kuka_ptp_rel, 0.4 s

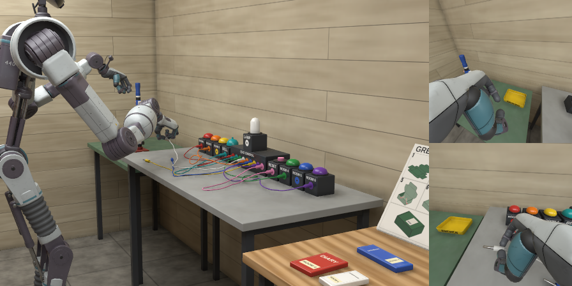R joints 46 3 -51 90 6 -69 74, 697 242 79, 6 47 -88, 99 -14 -1, 0, tips 25 43 132, 27 72 134, 9 55 79. L joints 11 51 26 117 48 -80 55, 595 554 301, 30 -36 -88, -76 -64 0, 10, tips 24 -37 133, 26 -80 135, 9 -54 93. Torso joints 539. Base. Camera -360 -2345 553, 45 87 -17, 89 -46 -1

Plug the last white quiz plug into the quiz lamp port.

R: PTP_REL {A1 0.07, A2 0.06, A3 0.14, A4 0.18, A5 0.13, A6 -0.19, A7 -0.14}
R: SET_index({index_x -0.5, index_y -1.2, index_z -0.1})
R: SET_middle({middle_x 0.0, middle_y 1.3, middle_z -0.4})
L: GRIP(9.7)
